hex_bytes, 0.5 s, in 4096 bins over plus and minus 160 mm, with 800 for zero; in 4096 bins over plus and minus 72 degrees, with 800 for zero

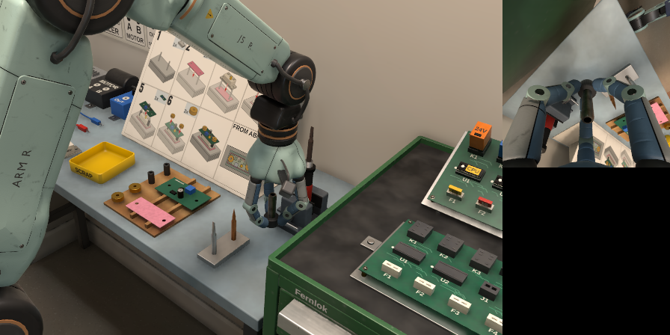R 51 537 699, 0 100 1, -93 0 37, 19, tips 0 -17 146, 16 8 146, -15 8 145. Base. Camera 641, 2 54 84, 100 -3 0

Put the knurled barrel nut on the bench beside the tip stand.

8B680DBB180280089BF948008008007F08068007FD7FF80C800800800
